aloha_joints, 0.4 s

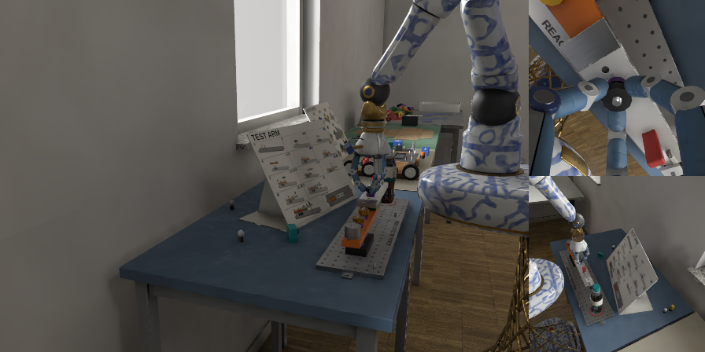R joints -70 26 -53 137 41 33 44, 345 117 133, 0 1 -100, 49 -87 0, 20, tips 0 -17 146, 16 7 146, -17 10 146. Torso joints 586. Base. Camera 154 1279 445, 38 -89 -24, -92 -39 -2
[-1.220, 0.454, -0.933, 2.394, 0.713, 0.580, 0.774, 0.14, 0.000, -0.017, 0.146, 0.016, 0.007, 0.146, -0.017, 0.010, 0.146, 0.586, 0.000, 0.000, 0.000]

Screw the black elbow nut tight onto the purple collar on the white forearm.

[-1.383, 0.592, -1.148, 2.396, 0.920, 0.701, 1.535, 0.03, 0.000, -0.005, 0.140, -0.002, 0.003, 0.137, -0.002, -0.001, 0.138, 0.586, 0.000, 0.000, 0.000]
